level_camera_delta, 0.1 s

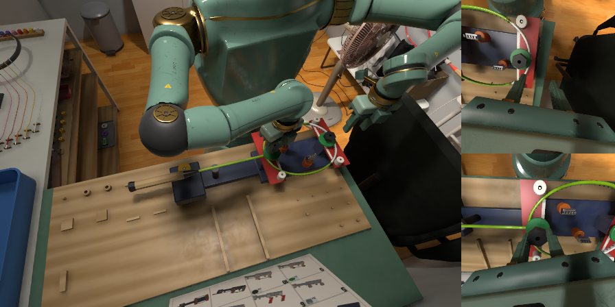R 153 585 357, 1 100 0, 86 -1 51, 32. L 398 540 404, 0 100 0, 98 0 18, 47. Base. Camera 733, 3 87 49, 100 -3 0

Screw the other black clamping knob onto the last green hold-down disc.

R500502500500500500490 L500500500 B500500500
